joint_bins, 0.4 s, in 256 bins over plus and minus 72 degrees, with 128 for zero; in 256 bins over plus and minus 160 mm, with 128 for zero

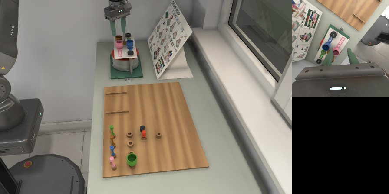R joints -39 39 62 0 79 92, 550 312 246, 0 0 -100, -80 -60 0, 46. Torso joints 458. Base. Camera 542 -761 773, 10 74 -66, 99 -12 0

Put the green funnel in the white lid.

142 120 146 128 118 99 116 128 128 128 128
